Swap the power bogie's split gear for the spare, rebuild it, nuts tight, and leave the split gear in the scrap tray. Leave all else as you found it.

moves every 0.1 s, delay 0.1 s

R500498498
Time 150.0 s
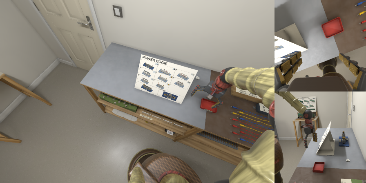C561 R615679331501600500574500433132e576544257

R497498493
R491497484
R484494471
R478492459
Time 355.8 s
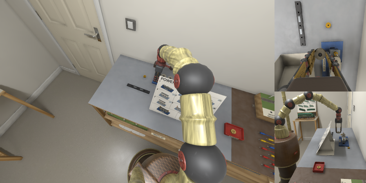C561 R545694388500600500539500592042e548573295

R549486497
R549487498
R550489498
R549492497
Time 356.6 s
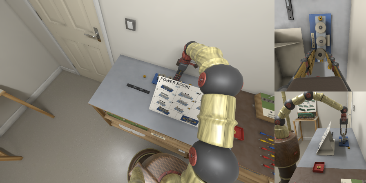C561 R584688388500600500539500592042e567573294

R504507498
R500502498
R500499499501500500500
hold
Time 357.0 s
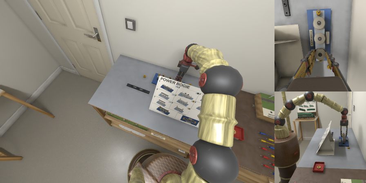C561 R588692387500600499539500592042e568575294

R500498498
hold
hold
R500499498
R500501498
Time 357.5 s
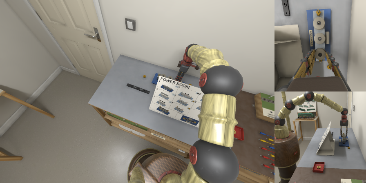C561 R588692388500600500539500592042e568575295

R500505498
R500507499
R500505499
hold
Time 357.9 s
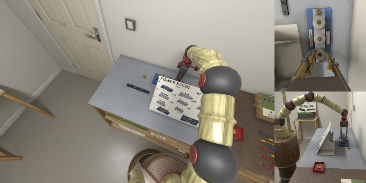C561 R588695388500600500539500592042e569576295

R500497498
hold
R500498498
R500503499
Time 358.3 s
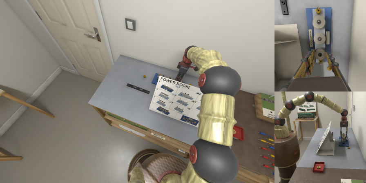C561 R588695388500600500539500592042e569576295

R500508499500500500515
R500507498
R500502498500500500517
hold
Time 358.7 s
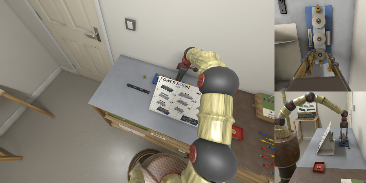C561 R588698388500600500539500592042e569578296

hold
hold
hold
hold
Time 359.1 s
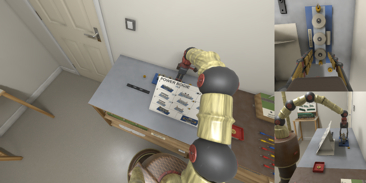C561 R588698388500600500539500592059e569578296

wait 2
R500485499
R498472499501500500481
R486468500
R471475499
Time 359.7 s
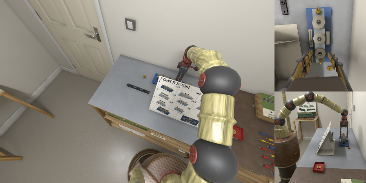C561 R588695388500600500539500592059e568575294

R456487500
R448496502
R445504502499500500500
R446505502
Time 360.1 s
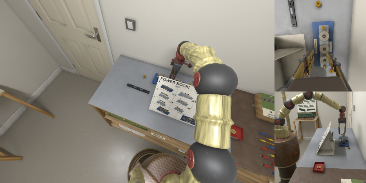C561 R571687389501600500539499592046e560571294

R446507500
R446507500
R445509499
R446510498
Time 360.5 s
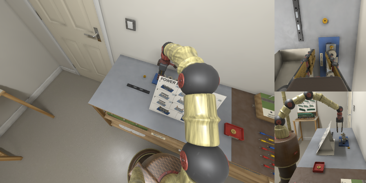C561 R549691389501600500539500592040e549573295

R447511495
R448512492
R449514486
R453517481
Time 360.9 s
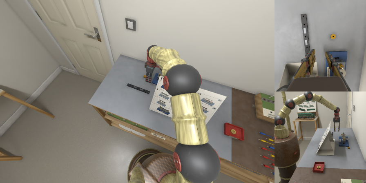C561 R526696388501600500539500592040e538575296

R459520479
R467522479
R479520485
R489515491
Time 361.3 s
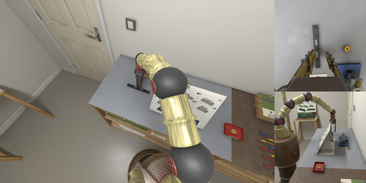C561 R510704381501600500539500592040e530577295

R497508496
R500501498500499500500
hold
hold
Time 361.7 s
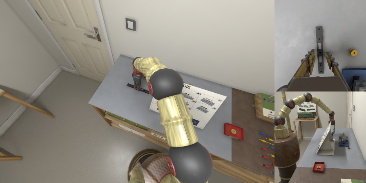C561 R506710378501600500539500592040e528579295

R500503498
R500508498
R500511498
R500509499500500500478
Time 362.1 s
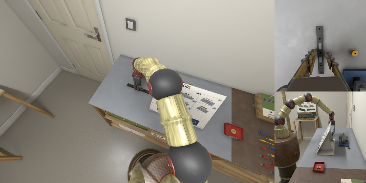C561 R506712378501600500538500592040e528580296

R500506499
R500502499
hold
hold
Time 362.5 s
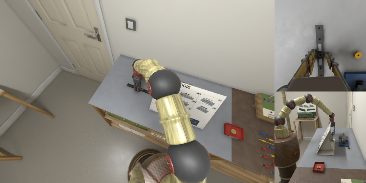C561 R506715378501600499538500592040e527582296

R500498499501500500479
hold
hold
hold
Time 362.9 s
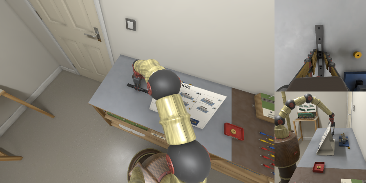C561 R506715379501600500538499592026e527582297

hold
hold
hold
hold
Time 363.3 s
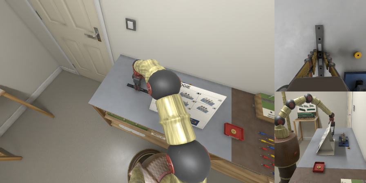C561 R506715379501600500538500592025e527582297

hold
R501493498
R501486499
R506473505
R514463510
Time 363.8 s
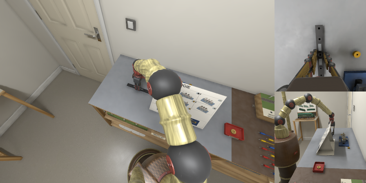C561 R506713378501600500538499592025e528580295

R525461519
R535468524
R543476523
R548480517500501500500
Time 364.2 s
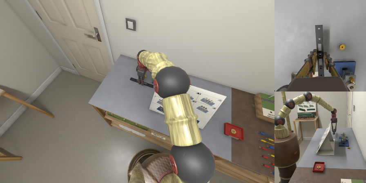C561 R514701385501600500538499592025e534577296

R551482510
R552482505
R553484502
R553487501
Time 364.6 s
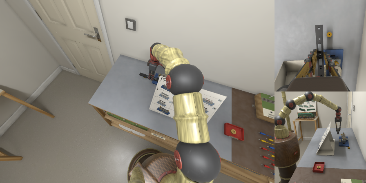C561 R536692392500600500539500592025e544575297

R554489501
R554489500
R551492499
R546495499
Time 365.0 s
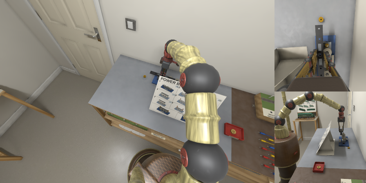C561 R556689393500600500539500592025e555574296

R534501499
R521504499
R509505498
hold
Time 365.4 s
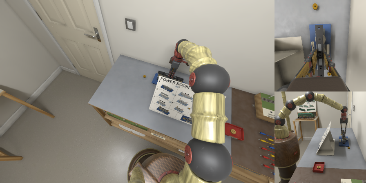C561 R573689393500600500539500592025e561576297

R500499498
hold
hold
R500499499
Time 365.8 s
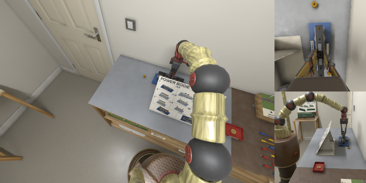C561 R574690393501600500539500592025e562577297

R500501499
R500505499
R500508498
hold
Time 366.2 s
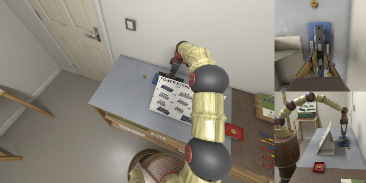C561 R574692394501600500539500592025e562577298

R500501498
hold
hold
R500501498
R500505498500501500514
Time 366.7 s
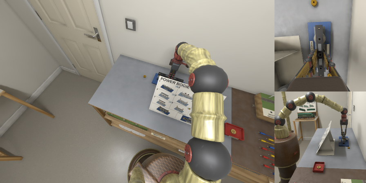C561 R574693393501600500539500592025e562578298

R500506499
R500502499500500500516
hold
hold
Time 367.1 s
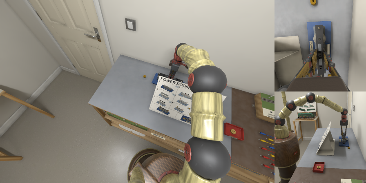C561 R574695394501600500540500592025e562579299

hold
hold
hold
hold
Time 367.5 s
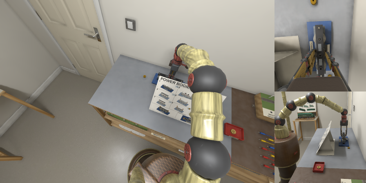C561 R574696393501600500539500592041e562580299

hold
R501489499
R498480499501501500500
R486476503501508500500
R471481506500516500500
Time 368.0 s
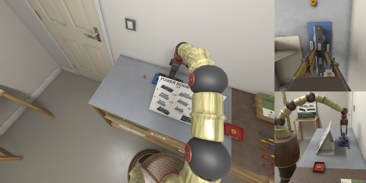C561 R574693393501600500540500592041e562578297

R457488512499523500500
R449493516500526500500
R446497517500527500500
R446498516500527501500
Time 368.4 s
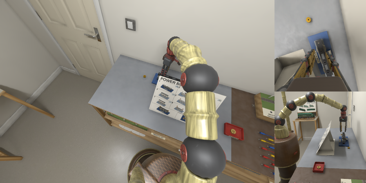C561 R558687399501600500565499576041e554579300

R447502516500528501500
R448507516501528500500
R452518514501527500500
R457528512501527500500
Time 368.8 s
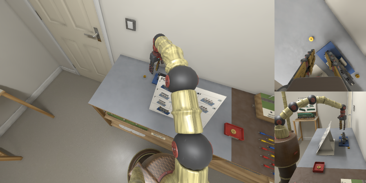C561 R536688406501600500590499544041e543587305

R469537508500526501500
R480539505501523501500
R492532501501518501500
R498521498501512500500
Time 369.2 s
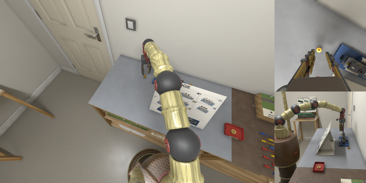C561 R523701410501600499599499512041e536602310

R501509498
hold
hold
hold
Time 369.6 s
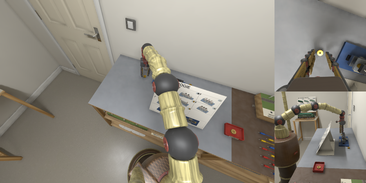C561 R521709411501600500600499498041e535605311

R500504498
R500509498
R500512498
R500510499501500501475
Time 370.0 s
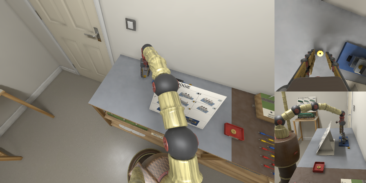C561 R521712411501600500600499498041e535607312

R500507498
R501503497500500500500
hold
hold
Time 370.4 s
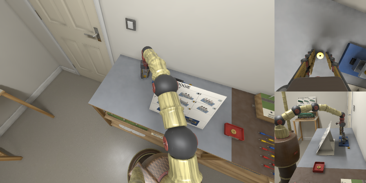C561 R521716411500600500600500498041e536609312

hold
R500498498500500500490
hold
hold
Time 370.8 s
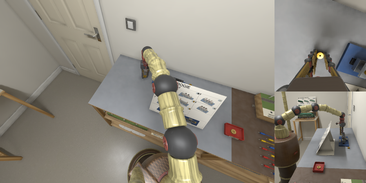C561 R521716411500600500600500498024e536609312

hold
hold
hold
R500494498
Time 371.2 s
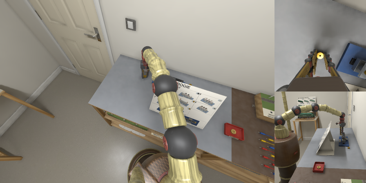C561 R521716411500600500600500498023e536609312

R500488498500497500500
R503477497501477500500
R507469495501456500500
R513465494500444500500
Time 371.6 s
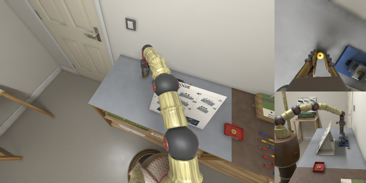C561 R522710410501600501598499520023e536606311

R517467493499442500500
R521472493499442500500
R524475493500442500500
R526476492500441500500
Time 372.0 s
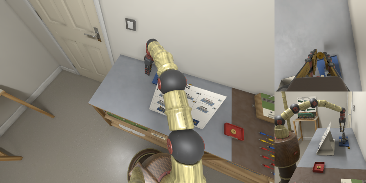C561 R530698409500600500551500586023e539596308

R528477491500441500500
R529479490500442500500
R529482490500442500500
R531485491500442500500
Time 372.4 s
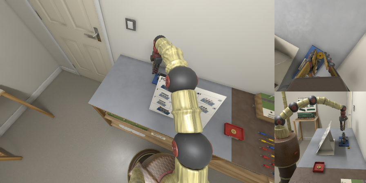C561 R541690406500600500469500595023e545588305

R530490491500444500500
R522500492500453500500
R512507495500466500500
R504507497500481499500
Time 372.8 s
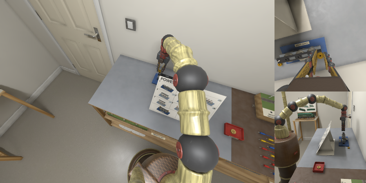C561 R551688403500600500413500550023e551583303

R501501498
hold
hold
hold
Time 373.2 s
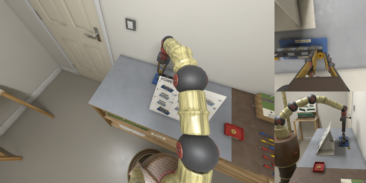C561 R552690403501600500408501540023e551584303

hold
R500500499
R499501498
R499504498
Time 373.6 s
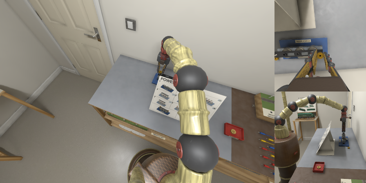C561 R552690403501600500409501540023e551584303

R500505498
R500504498
hold
hold
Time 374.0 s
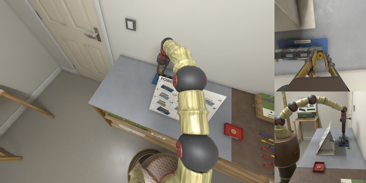C561 R552693403501600500409501541023e551585304

R501498499501523500500
R500498498501547500500
R500498498500558500500
R500498498500558500500
